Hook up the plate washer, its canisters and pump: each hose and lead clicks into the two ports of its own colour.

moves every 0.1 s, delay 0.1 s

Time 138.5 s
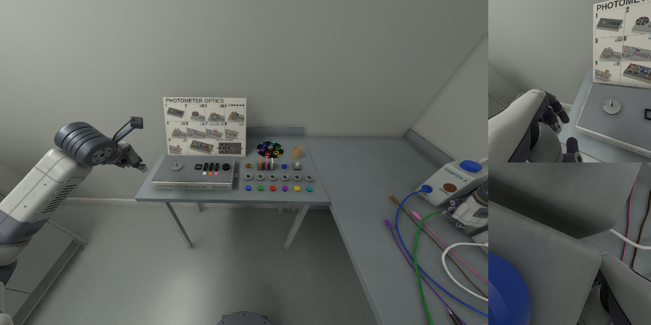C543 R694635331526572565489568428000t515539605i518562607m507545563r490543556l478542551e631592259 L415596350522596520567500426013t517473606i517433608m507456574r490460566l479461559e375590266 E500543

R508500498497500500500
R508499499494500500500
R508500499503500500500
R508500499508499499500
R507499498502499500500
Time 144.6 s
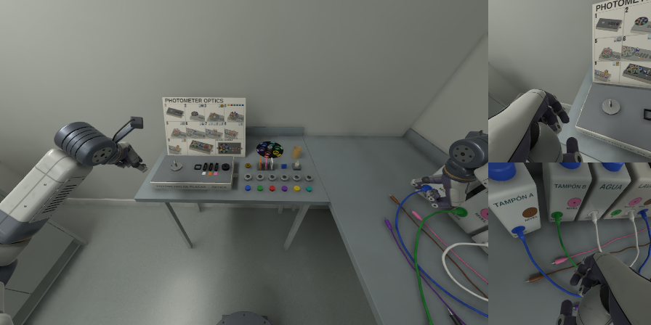C543 R647611334479588543574543449013t517527606i517567608m507544574r490540566l479539560e639576246 L415596350522596520567500426013t517473606i517433608m507456574r490460566l479461559e374590266 E500543

R472493508498480495500e499500508 L501500499500501500500
R472493509499481494500 L502501498500503500500
R472493508499481494500 L505502495500507500500
R472492508499481494500 L508502492500511500500
R472492508500480494500 L512504489500515500500
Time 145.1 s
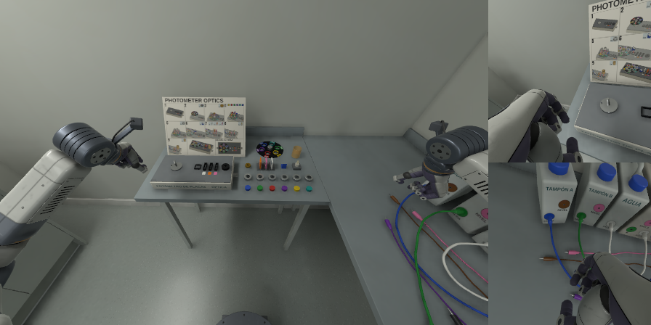C543 R633607338475591533591533476013t517527606i517567608m507544574r490540566l479539560e638575249 L416596349522596519564500423013t517473606i517433608m507456574r490460566l479461559e374590264 E500543

R472492508501481494500 L514505487500518500500
R472493508501481494500 L515505485500520500500
R471493508501481494500 L515505485500521500500
R472493508501480494500 L516505485500520499500
R472493508502480495500 L516505485500520499500
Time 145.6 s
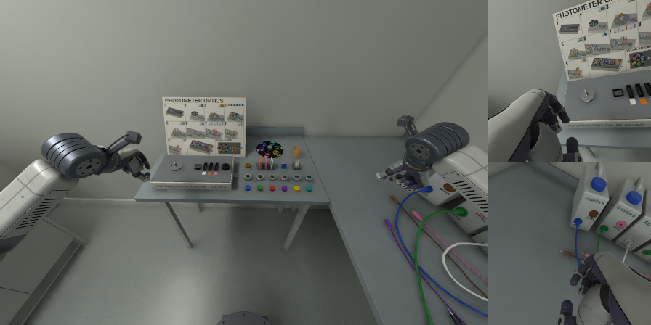C543 R619604341476594525597523508013t517527606i517567608m507544574r490540566l479539560e637578254 L423599342526596511537500407013t517473606i517433608m507456574r490460566l479461559e370588256 E500543

R472493508502481495500 L516505485500521499500
R472493507503481495500 L516505485500521500500
R471493507503480495500 L516505485500521500500
R472493507504481495500 L516505486500520500500
R472493507504481495500 L515505487500519499500
